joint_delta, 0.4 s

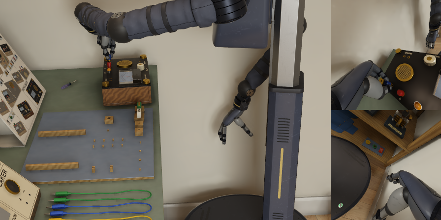R joints -44 21 -14 87 -4 -22 25, 70 -264 533, -33 -3 -94, 94 7 -33, 96, tips 15 -12 123, 21 106 124, 4 106 125, -13 107 122, -28 104 102. L joints 74 0 -81 53 104 -67 -62, 552 -119 932, 0 0 -100, 27 96 0, 1, tips 16 -37 124, 16 -60 125, 7 -45 62, -10 -43 56, -22 -41 51. Torso joints 740. Base. Camera -102 1770 1658, 20 -88 -44, -98 -21 -4

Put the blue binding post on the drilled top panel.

Rt500500500i500500500r500500500 L497497498495495503497499t501485495i502516494m500501501r500501500l501501501 B500500500
